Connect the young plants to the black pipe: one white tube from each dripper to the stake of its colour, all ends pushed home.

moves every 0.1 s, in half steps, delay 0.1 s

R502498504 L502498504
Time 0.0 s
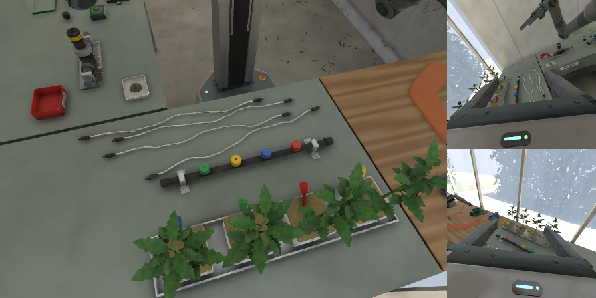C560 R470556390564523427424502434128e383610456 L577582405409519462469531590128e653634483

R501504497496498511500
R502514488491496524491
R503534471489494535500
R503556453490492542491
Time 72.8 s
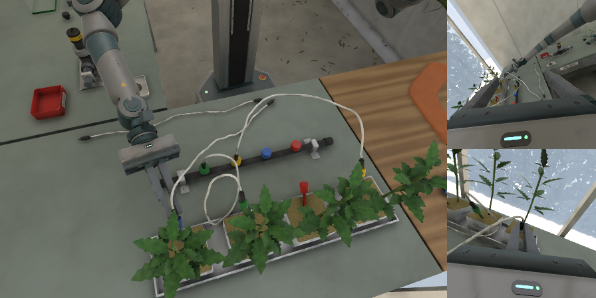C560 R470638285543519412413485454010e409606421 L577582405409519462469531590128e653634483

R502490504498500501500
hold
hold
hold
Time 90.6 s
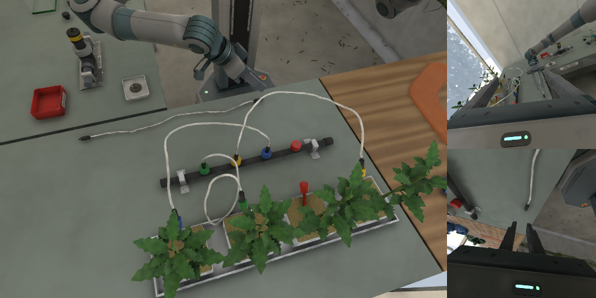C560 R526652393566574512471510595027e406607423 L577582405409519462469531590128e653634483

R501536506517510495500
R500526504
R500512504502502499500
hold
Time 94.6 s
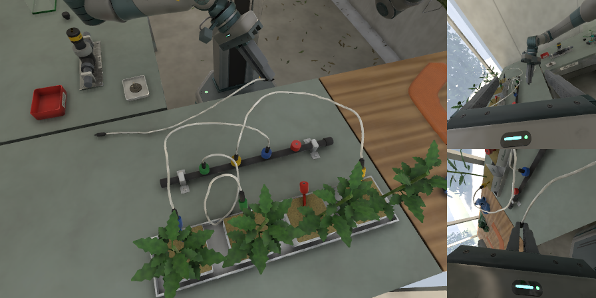C560 R528629378563571468447569549009e406599421 L577582405409519462469531590128e653634483

R508444448454494509500
R508446444455496511500
R509452441455498511500
R510458437455500513500
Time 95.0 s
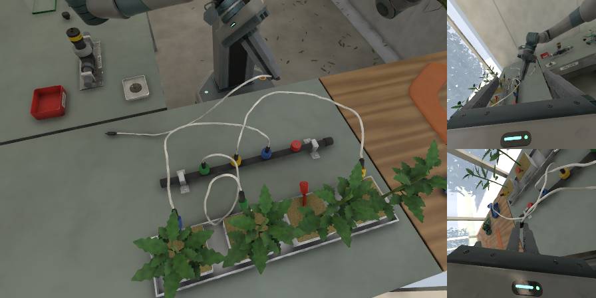C560 R530619368560564452440576526009e409597418 L577582405409519462469531590128e653634483

R511464434456500515500
R511470430458502518500
R511480425459504520500
R513490425459504520500
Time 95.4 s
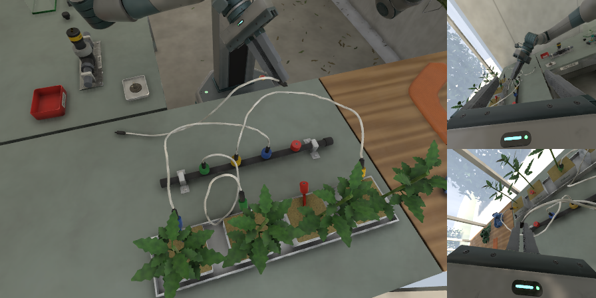C560 R531612356555554436433574505009e414598414 L577582405409519462469531590128e653634483

R513500425459504522500
R513508425461504526500
R513516425462506527500
R514524426464506529500
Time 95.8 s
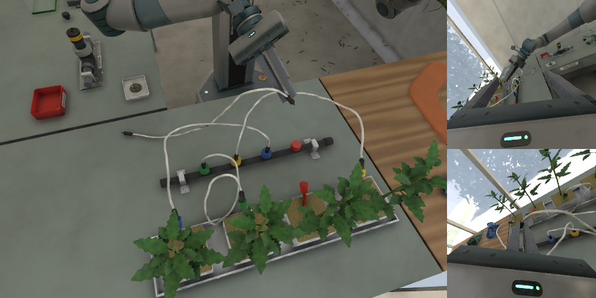C560 R534612342547543423424563489009e421601411 L577582405409519462469531590128e653634483

R514532431465506530500
R515536435468506531500
R514538442469506533500
R514538446469508535500
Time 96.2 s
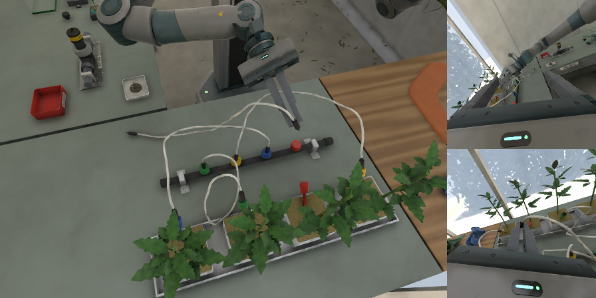C560 R536618328537534413413545480009e430606408 L577582405409519462469531590128e653634483

R512538451472508536500
R513540455474508535500e557518486
R512540458475508533500e555516487
R512540458478506529500e554518490
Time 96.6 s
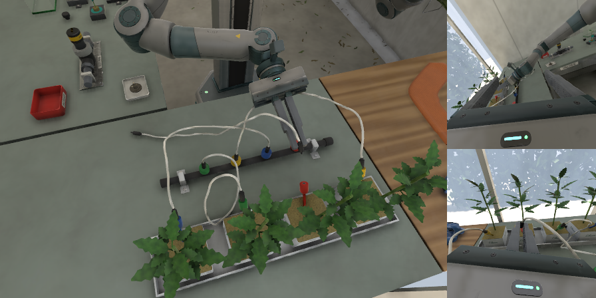C560 R539625318526524407404520479009e439610405 L577582405409519462469531590128e653634483

R510538458486504519500
R509534461
R505522476
hold
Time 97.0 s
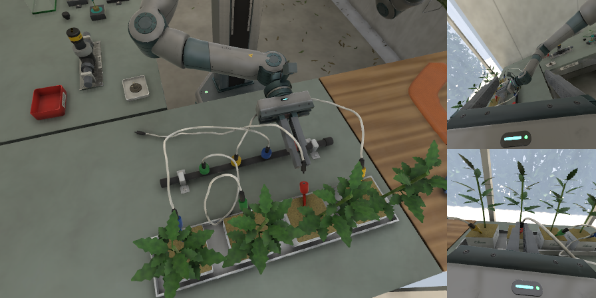C560 R541632310520518404402505480009e447613404 L577582405409519462469531590128e653634483

R498500501500500500500
hold
hold
hold
